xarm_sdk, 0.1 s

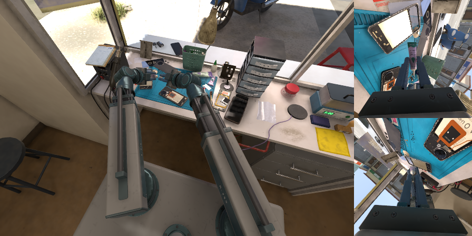R 583 288 109, 44 76 -48, -82 12 -55, 8. L 611 347 77, 77 -16 -62, 64 13 76, 20. Camera 27 22 672, 51 16 -84, 31 -95 0
right.set_servo_cartesian([582.7, 287.7, 109.4, -131.1, 42.7, -60.5])
right.set_gripper_position(89)
left.set_servo_cartesian([611.3, 346.9, 77.4, 129.0, 11.6, 87.8])
left.set_gripper_position(209)

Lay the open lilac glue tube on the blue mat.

right.set_servo_cartesian([583.9, 278.2, 109.9, -132.8, 45.0, -62.4])
right.set_gripper_position(59)
left.set_servo_cartesian([611.3, 347.7, 75.3, 129.1, 9.0, 86.5])
left.set_gripper_position(128)
